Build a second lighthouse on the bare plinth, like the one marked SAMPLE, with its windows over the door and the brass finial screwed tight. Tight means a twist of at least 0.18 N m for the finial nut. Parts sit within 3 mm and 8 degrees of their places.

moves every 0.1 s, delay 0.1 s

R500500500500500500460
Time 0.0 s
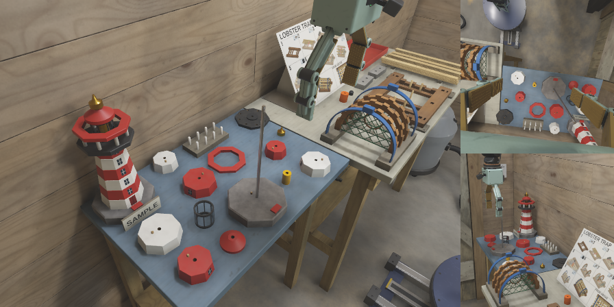C541 R553593402500600500432500427176e644433394

R498500497500500500460
R494500493501500501460
R485505484502501502460
R475512474503501503467
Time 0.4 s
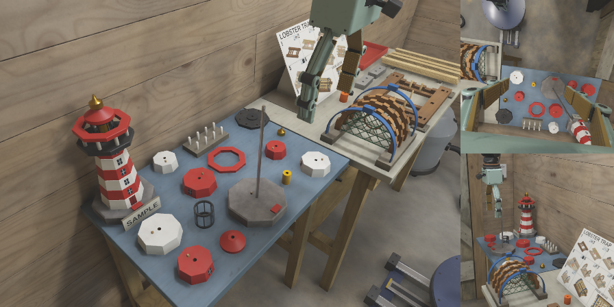C541 R551593400499600501432500427143e643433393

R468520467504501504500
R466523464505502505500
R465523464505502506500
R465524464504501506500
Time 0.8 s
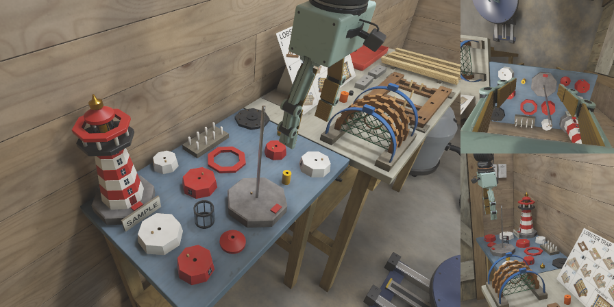C541 R539601388495600507430501429117e635440385

R464525465504501507500
R462525467504501507500
R460525470504501507500
R458525475504502507500
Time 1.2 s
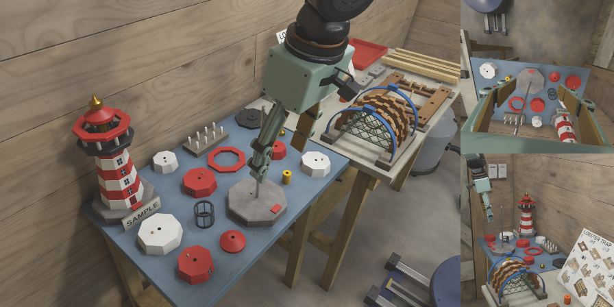C541 R524611374490599513428502430118e624451374

R456526480505502507500
R453526484505501507500
R451527490505501507500
R451526495505501508500
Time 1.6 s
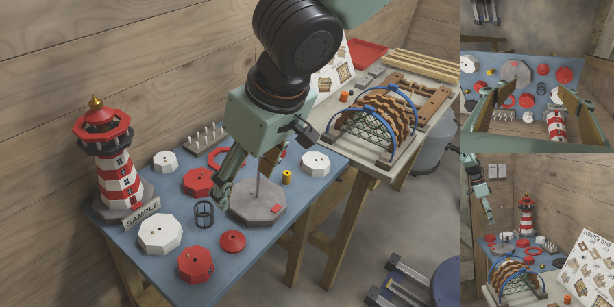C541 R505621366485597520427502432118e613466365

R450525499505501508500
R450524504505501508500
R449524507505501508500
R449525508505501508500
